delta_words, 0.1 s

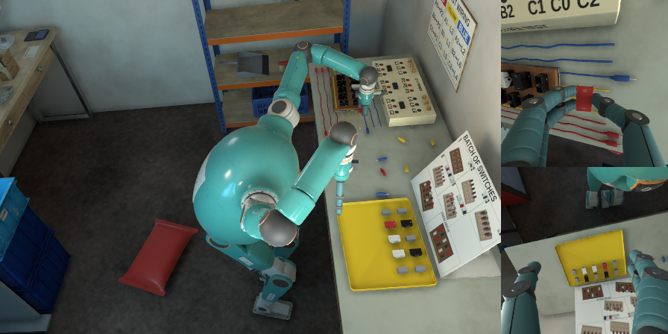R 150 1035 813, 0 100 0, 18 0 98, 126, tips 0 -75 146, 12 74 147, -12 74 147. L 348 1285 1450, 2 97 25, -6 25 -97, 17, tips 0 17 144, 12 -17 146, -12 -17 146. Base. Camera 2188, -9 74 67, 99 12 0

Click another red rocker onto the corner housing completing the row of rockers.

R right 0 L left 1 away 63 tipaway 2 close 15t500473486i500523490m500524489
